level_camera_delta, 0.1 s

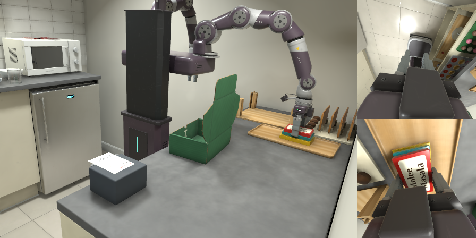R 555 398 1116, 1 100 0, -63 0 -78, 74. L 107 302 1769, -2 100 -3, 82 0 -57, 34. Base. Camera 443, 2 31 95, 100 -5 0

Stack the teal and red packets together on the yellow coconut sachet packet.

R500502500500500500520 L501500500 B500500500
